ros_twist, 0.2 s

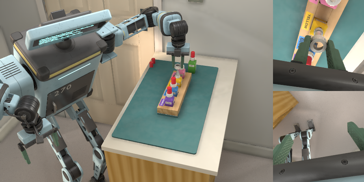R 385 -314 195, 0 0 -100, 0 -100 0, 110. L 349 487 176, -1 0 -100, 81 59 0, 32. Base. Camera 1263 -571 1074, -61 51 -60, 68 73 -6

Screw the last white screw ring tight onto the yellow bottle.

right_twist: {linear: {x: 0.000, y: 0.000, z: 0.000}, angular: {x: 0.00, y: 0.00, z: 0.00}}
right_gripper: {position: 0.110}
left_twist: {linear: {x: 0.001, y: 0.000, z: -0.113}, angular: {x: 0.00, y: 0.00, z: 0.00}}
left_gripper: {position: 0.027}
cmd_vel: {linear: {x: 0.000, y: 0.000}, angular: {z: 0.00}}
